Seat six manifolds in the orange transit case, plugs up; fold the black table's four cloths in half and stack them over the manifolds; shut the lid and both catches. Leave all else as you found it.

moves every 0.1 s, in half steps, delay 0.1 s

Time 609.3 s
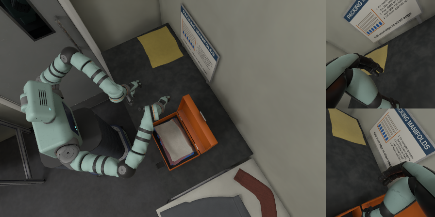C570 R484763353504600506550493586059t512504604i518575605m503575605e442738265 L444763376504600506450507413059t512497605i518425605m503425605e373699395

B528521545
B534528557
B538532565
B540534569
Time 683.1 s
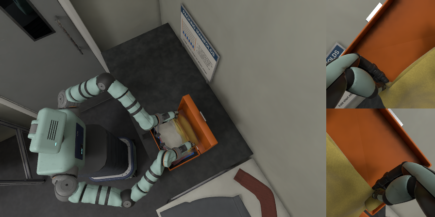C570 R519784298534592518582462543000t512537604i518546606m504545606e436774229 L499779338534593518418538457000t508460601i517456604m503447604e417708364

R486504496498500501500 L486506496
R491500497 L489504497
R493498498 L491502499499498503500
R494498500
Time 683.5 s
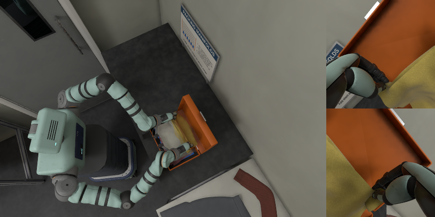C570 R517786298533593517582462543000t512537604i518546606m504545606e435775228 L496781337533593518418538457000t508460601i517456604m503447604e417708363

L498498501500500500500
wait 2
L496496501
hold
R496498499 L496496499
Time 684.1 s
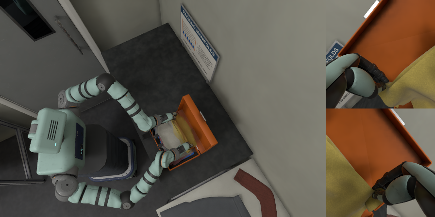C570 R517786298533593517582463543000t512537604i518546606m504545606e435775227 L496781337533593518418537456000t508460601i517456604m503447604e417708363

R493498498 L491498499
R487498494 L486498496
R483500493 L484498495499500498500
R481500494500498500500 L481500494
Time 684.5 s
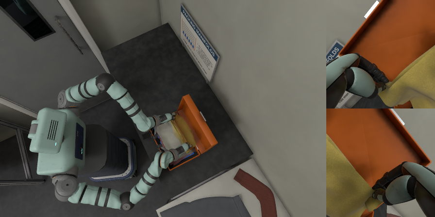C570 R515786297533593517582463543000t512537604i518546606m504545606e435776226 L494782336533593517418537456000t508460601i517456604m503447604e416708363

R481500494 L478500492
R480500492 L478500492
R480500492 L481500494
R481500494 L481502494
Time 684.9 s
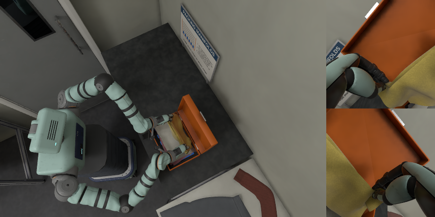C570 R511787295533593518582462544000t512537604i518546606m504545606e433778223 L490782334533593517418538456000t508460601i517456604m503447604e416706362

R481500494e495500485 L480500492
R481500494 L480500492
R481500494 L481502494
R483502493500498500500 L481504494
